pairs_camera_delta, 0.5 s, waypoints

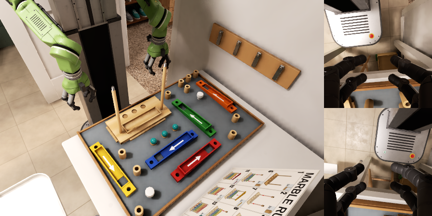R -331 -29 826, -13 59 80, 67 -54 51, 44, tips 18 -30 147, 18 29 147, -18 30 147, -18 -30 147. L -25 -189 974, -6 64 76, 86 -36 37, 39, tips 18 28 146, 18 -27 146, -18 -27 146, -18 27 146. Base. Camera 1446, 6 -65 -76

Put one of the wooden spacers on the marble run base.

R: position x=+0 y=+0 z=+0 grip=+1 thumb thumb_x=+0 thumb_y=+0 thumb_z=+0 index index_x=+0 index_y=+0 index_z=+0 middle middle_x=+0 middle_y=+0 middle_z=+0 ring ring_x=+0 ring_y=+0 ring_z=+0 | L: position x=+46 y=+61 z=-88 rotation rx=-26.1 ry=+8.9 rz=-18.1 grip=+1 thumb thumb_x=+0 thumb_y=+0 thumb_z=+1 index index_x=+0 index_y=+0 index_z=+0 middle middle_x=+0 middle_y=+0 middle_z=+0 ring ring_x=+0 ring_y=+1 ring_z=+0 | base forward=+0 left=+0 turn_left=+0.0
